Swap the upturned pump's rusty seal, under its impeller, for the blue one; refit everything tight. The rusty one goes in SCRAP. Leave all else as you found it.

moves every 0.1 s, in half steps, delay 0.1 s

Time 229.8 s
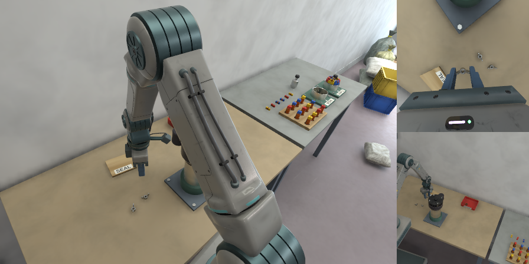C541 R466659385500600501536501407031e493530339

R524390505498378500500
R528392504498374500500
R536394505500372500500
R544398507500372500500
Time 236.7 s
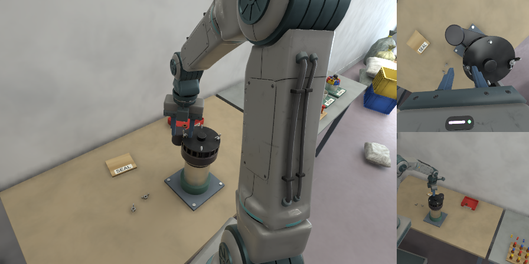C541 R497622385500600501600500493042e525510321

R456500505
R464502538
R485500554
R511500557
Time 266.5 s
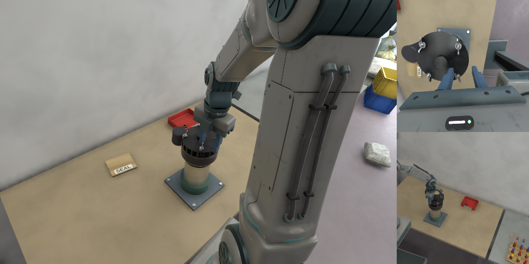C541 R522622377499600500578500438042e531506309

R497500444
R469500451
R451500468
R453500503
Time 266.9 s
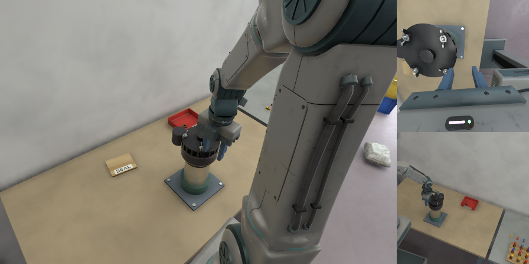C541 R521622367499600500578500437042e531505303

R469502533
R494504552
R514508554500492500500
R509510535502458500500
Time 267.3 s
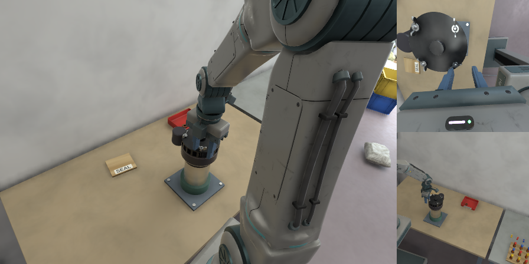C541 R516623373500600499578500438042e530506310

R491510513502424500500
R482506498500432500500
R488502498500462500460
R498500500500488500460
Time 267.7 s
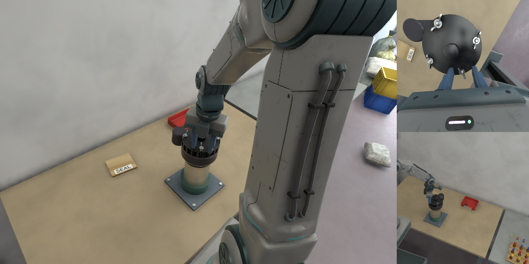C541 R515624376500600500596500474042e529507312

R500500500500498500467
R500500498500500500500e508500502
R500500498500508500500
R500500498500550500500
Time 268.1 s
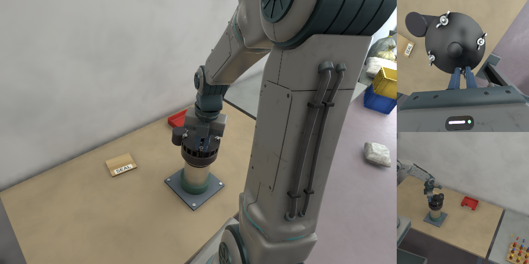C541 R515625376500600500597500476012e530507313

R500500498500596500500
R500500498500622500500
R500500498500628500500
R498500500498630500500
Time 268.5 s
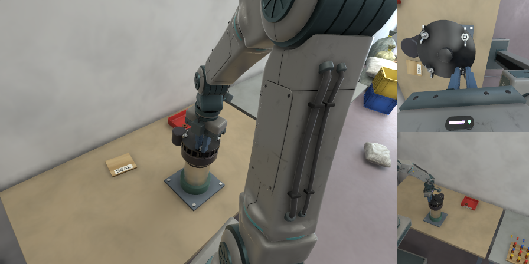C541 R515625376500600500563500423012e529507312

R498500500498622500500
R500500500500580500500
R500500500500536500500
hold
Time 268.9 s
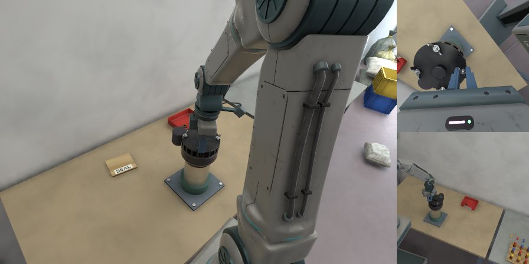C541 R515625376500600500502500400012e528507312

hold
R500500500500502500529
hold
hold
hold
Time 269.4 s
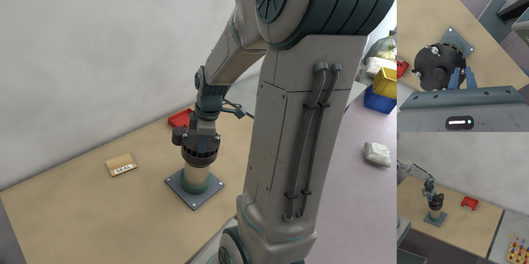C541 R515625376500600500500500400012e528507312

hold
hold
R500498500
R500494500500494500500
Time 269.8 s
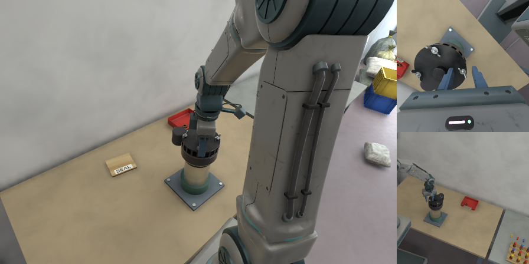C541 R515625376500600500500500400041e528507312

R500488500500488500500
R500482500500484500500
R500474500500484500500
R498454498500484500500
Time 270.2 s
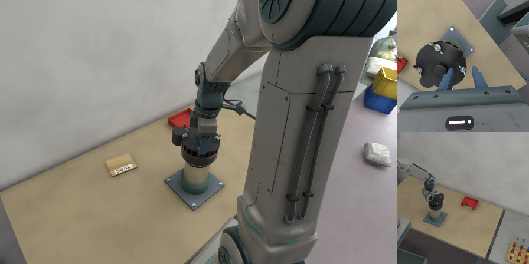C541 R515621376500600500509500400041e529506309

R495432497500486500518
R480416490500484500500
R463418480500484500500
R439444469500484500500
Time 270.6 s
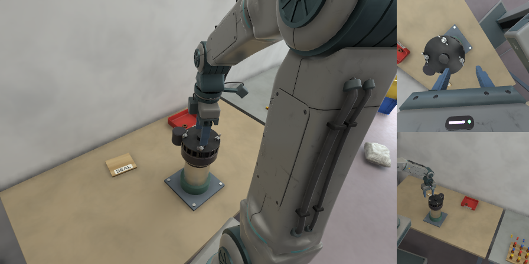C541 R511606374500600500520500402059e531504300

R421474458500484500500
R409494453498484500500
R409500453498484500500
R417500457500484500500
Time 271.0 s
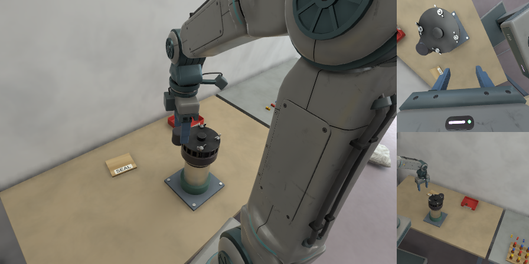C541 R494603365500600500531500405059e530504296

R428500463500486500500
R456500477
R484500491500496502500
hold
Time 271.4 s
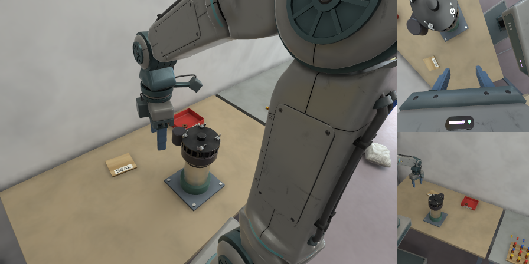C541 R484603360500600500537500407059e529504296

R502500500
hold
hold
hold
